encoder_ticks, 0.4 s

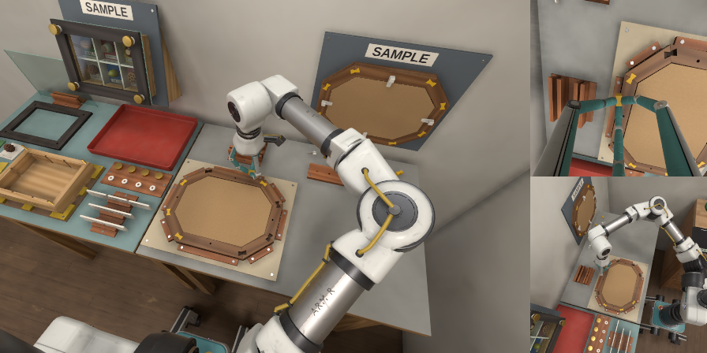R joints 135 33 -113 89 -66 81 69, 621 -80 913, 8 5 -100, -94 32 -6, 6, tips 0 -9 199, 9 5 199, -8 4 199. Torso joints 172. Base. Camera 186 -238 1583, 53 13 -84, 25 -97 1
3583,2421,759,3058,1293,2964,2830,6,0,-9,199,9,5,199,-8,4,199,172,0,0,2048

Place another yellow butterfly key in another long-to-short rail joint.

3559,2255,798,3003,1328,2937,2838,0,0,-1,197,-2,-2,195,2,-1,195,173,0,0,2048
